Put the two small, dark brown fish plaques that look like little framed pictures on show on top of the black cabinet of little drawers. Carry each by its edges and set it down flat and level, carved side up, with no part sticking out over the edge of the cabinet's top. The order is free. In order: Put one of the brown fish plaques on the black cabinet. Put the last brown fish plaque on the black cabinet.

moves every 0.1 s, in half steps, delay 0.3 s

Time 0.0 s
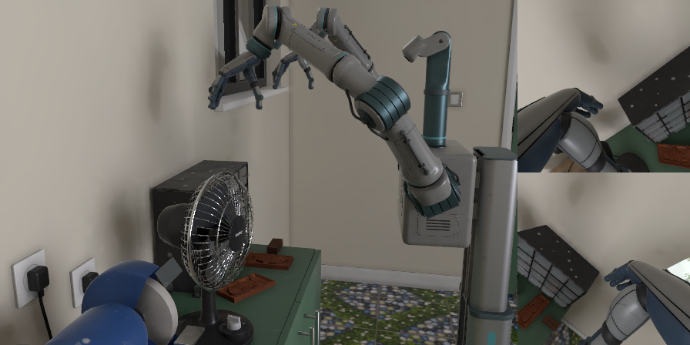C513 R528521659500600500402500519093t515490622i521603619m504605623r487605619l472601598e605530695 L486528574500600500598500481093t515510622i521397619m504395623r487394619l472398598e565524516

hold
R498514492
R495538479500502500500
R490562465500504500500
R485578456500504500500e491518514
R485592448500504500500e486520512
R485596446500504500500e483516508
R485594446500506500500e480512503
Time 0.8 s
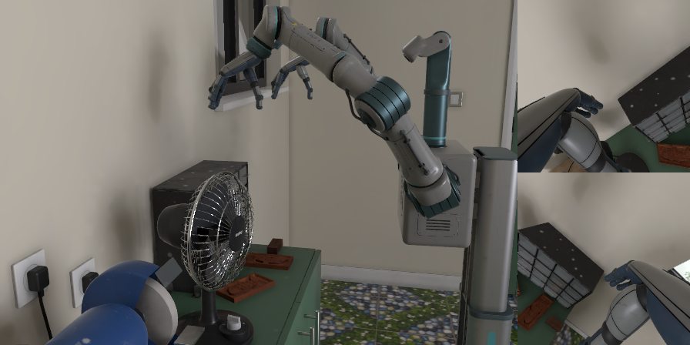C513 R526531654500600500402500521093t515490622i521603619m504605623r487605619l472601598e605531696 L487528574500600500598500481093t515510622i521397619m504395623r487394619l472398598e565524516

R485590446498506500500e477508497
R485594446498504500500e474508494
R485594448500504500500e469506489
R485594448500504500500e465504484
R485592446500504500500e460504479
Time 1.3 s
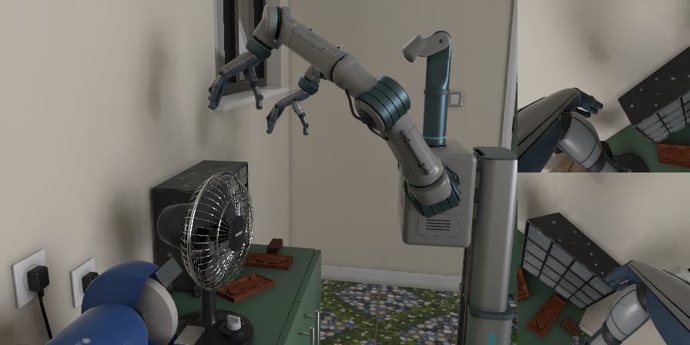C513 R522557639500600500403500526093t515490622i521603619m504605623r487605619l472601598e600535698 L486528574500600500598500481093t515510622i521397619m504395623r487394619l472398598e565524516

R485590446500506500500e457504473
R485592448e454504470
R485592448498504500500e451506467
R485594448498506500500e447510459
R487594448500506502500e446514453
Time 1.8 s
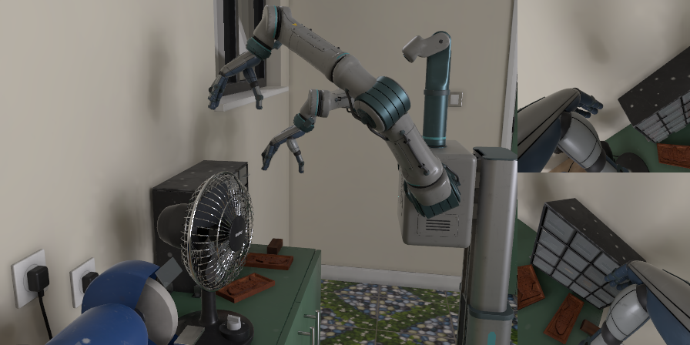C513 R518583624500600501405500530093t515490622i521603619m504605623r487605619l472601598e590536692 L486528574500600500598500481093t515510622i521397619m504395623r487394619l472398598e565524516

R485594446500504502500e444516448
R485594446498504500500e445520443
R485592448498504500500e447526441
R483592448500506500500e448534437
R480590449500508502500e451540432
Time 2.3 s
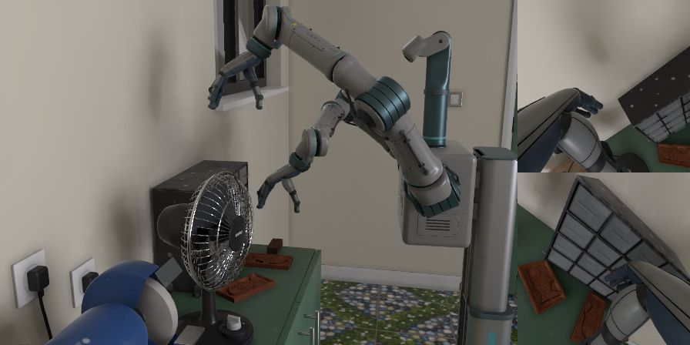C513 R514609609500600501406500535093t515490622i521603619m504605623r487605619l472602598e575539680 L486528574500600500598500481093t515510622i521397619m504395623r487394619l472398598e565524516

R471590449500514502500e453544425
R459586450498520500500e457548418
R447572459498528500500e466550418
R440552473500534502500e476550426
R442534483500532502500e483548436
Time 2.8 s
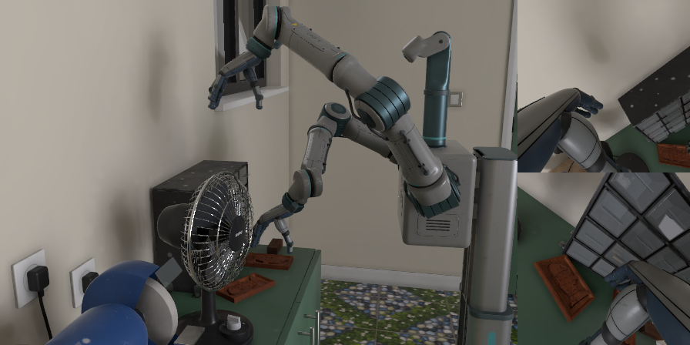C513 R507635595500600501410500543093t515490622i521603619m504605623r487605619l472601598e561549661 L486528574500600500598500481093t515510622i521397619m504395623r487394619l472398598e565524516

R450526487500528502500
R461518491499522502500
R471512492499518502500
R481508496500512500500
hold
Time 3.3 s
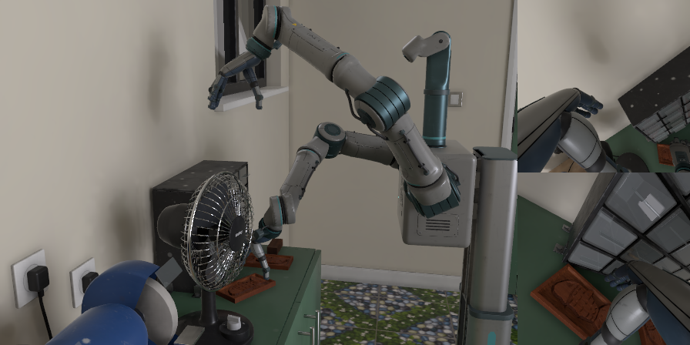C513 R494646589500600501424500565093t515490622i521603619m504605623r487605619l472601598e554563641 L486528574500600500598500481093t515510622i521397619m504395623r487394619l472398598e565524516

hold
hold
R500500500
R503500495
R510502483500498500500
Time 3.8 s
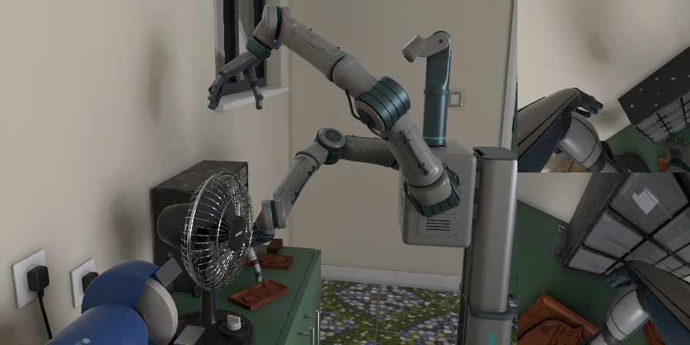C513 R490648588500600500430500572093t515490622i521603619m504605623r487605619l472601598e554566636 L486528574500600500598500481093t515510622i521397619m504395623r487394619l472398598e565524516

R520502473
R528502462500496500500
R533504457e505500478
R533510459500496500500e503508477
R528518462e504510474
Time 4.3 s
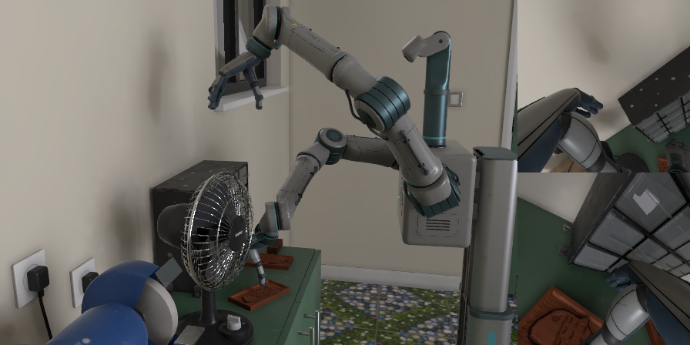C513 R493648584500600500429500571093t515490622i521603619m504605623r487605619l472601598e554566634 L486528574500600500598500481093t515510622i521397619m504395623r487394619l472398598e565524516

R516526480e502514483
R504532493e500520490
R500530500e499518496
R500522500
R500510500
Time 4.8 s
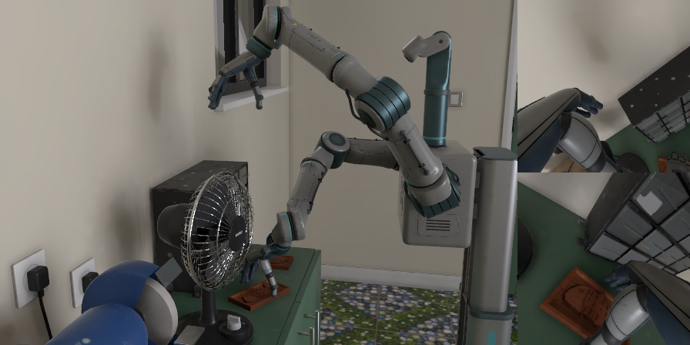C513 R499653575500600500428500569093t515490622i521603619m504605623r487605619l472601598e555568628 L487528574500600500598500481093t515510622i521397619m504395623r487394619l472398598e565524516

hold
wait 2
Rt500505500i500496501m500495500r500495500l500497502
hold
Rt500505500m500495500r500496500l500497502
Rt500505500m500495500r500496500l500497502
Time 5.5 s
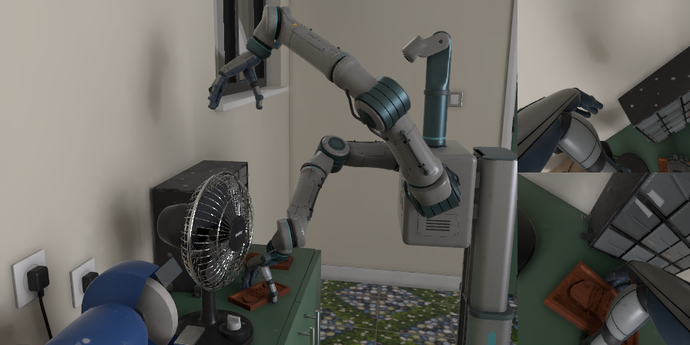C513 R499657575500600500428500569093t515490622i521603619m504605623r487605619l472601598e555571627 L486528574500600500598500481093t515510622i521397619m504395623r487394619l472398598e565524516

Rt500505500m500495500r500496500l500496502
Rt500505500m500495500r500496500
Rt500505500i500504499m500501500r500496500l501496502
Ri500483503m500499500r500490500l501492503
Rt500514501i500478503m500496500r500499500
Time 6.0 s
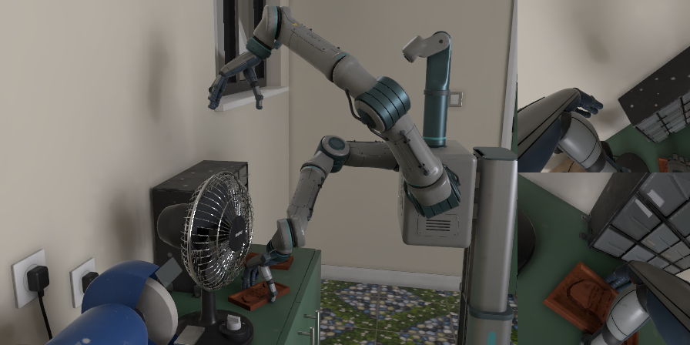C513 R499657575500600500428500569086t515498622i521600620m504598623r488598620l472596601e555571627 L486528574500600500598500481093t515510622i521397619m504395623r487394619l472398598e565524516

Rt501522500i499475502m500493500r500497500l500495502
R500498500t501527499i499480501m500494500r500497500
R500490500t501528499
R502476500t501526499i500482501
R508460498r500497500
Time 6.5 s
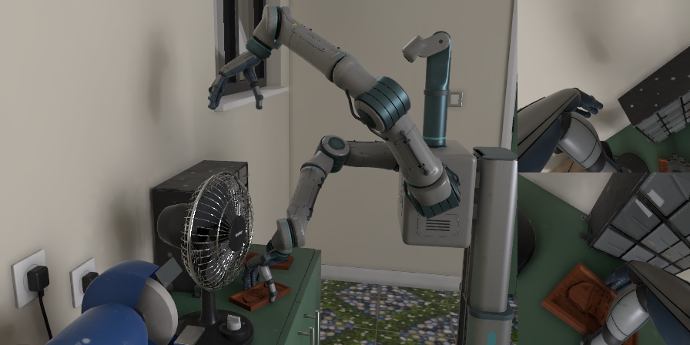C513 R499657575500600500428500569082t515498622i521594622m504595623r487594619l472588605e555571627 L486528574500600500598500481093t515510622i521397619m504395623r487394619l472398598e565524516

R514450497e503468512
R517454496
R514466497t500526499r500496501
R508482498
hold
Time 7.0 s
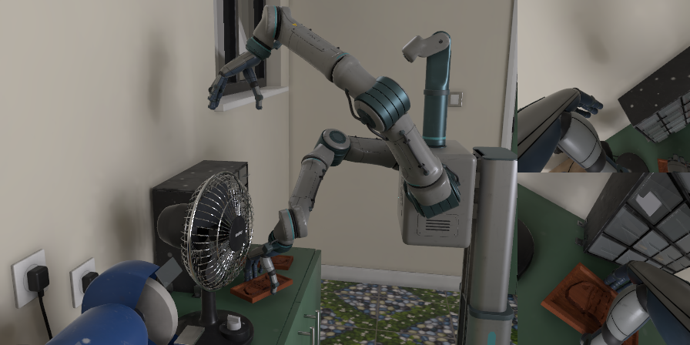C513 R501649574500600500428500569080t516498622i522593622m504594623r487593619l472587605e555565629 L486528574500600500598500481093t515510622i521397619m504395623r487394619l472398598e565524516

hold
R499496502500498500500r501497500
R501478512500496500500
R502454526500494500500e501470539
R502430543500490500500e505456563
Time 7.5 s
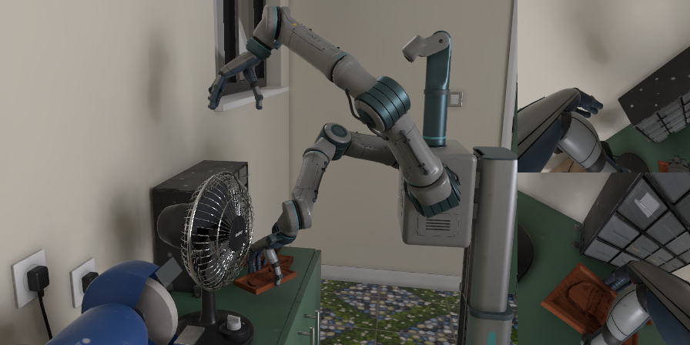C513 R503645574500600500428500569080t515498622i522593622m504594623r487593620l472587605e556562629 L486528574500600500598500481093t515510622i521397619m504395623r487394619l472398598e565524516

R501414553500486500500e512444575
R502406559500484500500e519444580
R503408557500486498500e525452578
R501408557500486498500e529458575
R501406557502486500500e532464573
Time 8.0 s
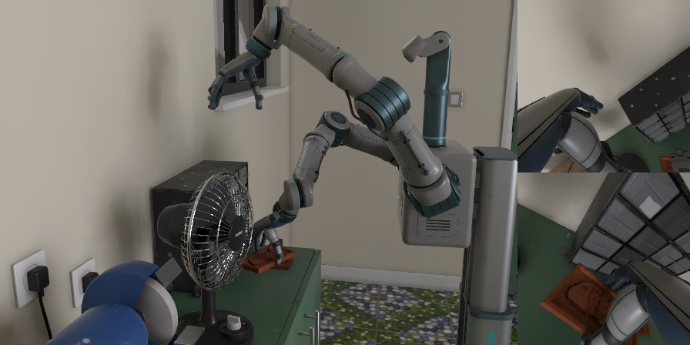C513 R503633581500600500423500564080t515498622i522593622m504594623r488593619l472587605e557552642 L486528574500600500598500481093t515510622i521397619m504395623r487394619l472398598e565524516

R501406557502486500500e533472570
R501408557500486498500e535478568
R498408560500486498500e536482565
R496410561502486500500e535490559
R487412565502484500500
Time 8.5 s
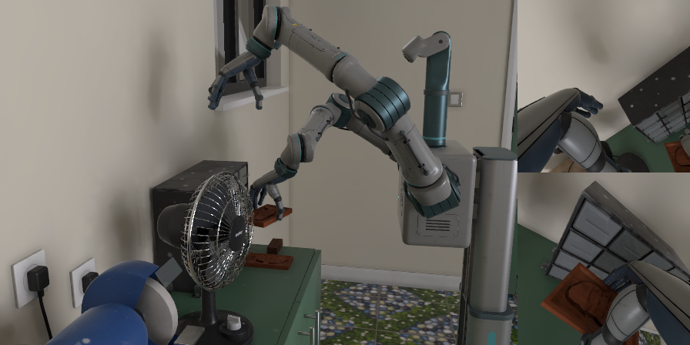C513 R504605599499600500414499551080t515498622i522593622m504594623r488593619l472587605e566541663 L486528574500600500598500481093t515510622i521397619m504395623r487394619l472398598e565524516

R478418569500484500500
R464428574500486500500
R453442577500488500500e508520531
R436460577500488500500e493530522
R425476574500490500500e484530510
